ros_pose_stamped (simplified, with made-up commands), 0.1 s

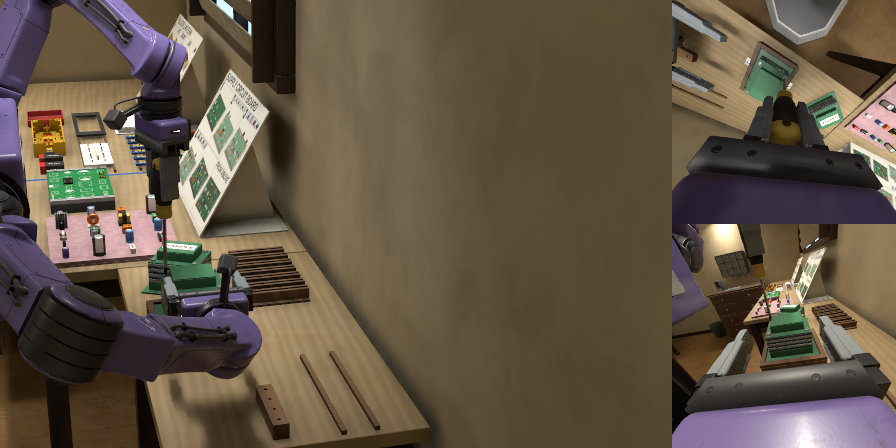R 379 -99 922, 2 100 0, 100 -2 0, 94. L 345 44 1033, 0 0 -100, -33 95 0, 32. Base. Camera 120 -1618 1591, 28 90 -35, 96 -29 2
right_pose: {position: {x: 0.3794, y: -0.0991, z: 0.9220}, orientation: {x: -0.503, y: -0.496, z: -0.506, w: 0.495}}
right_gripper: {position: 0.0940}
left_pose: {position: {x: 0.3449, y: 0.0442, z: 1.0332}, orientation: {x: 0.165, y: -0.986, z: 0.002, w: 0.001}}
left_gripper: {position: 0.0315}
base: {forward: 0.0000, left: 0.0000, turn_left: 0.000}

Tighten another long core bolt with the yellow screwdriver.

right_pose: {position: {x: 0.3795, y: -0.0990, z: 0.9220}, orientation: {x: -0.503, y: -0.496, z: -0.506, w: 0.495}}
left_pose: {position: {x: 0.3450, y: 0.0440, z: 1.0311}, orientation: {x: 0.118, y: -0.993, z: -0.002, w: 0.000}}
left_gripper: {position: 0.0000}
base: {forward: 0.0000, left: -0.0001, turn_left: 0.000}
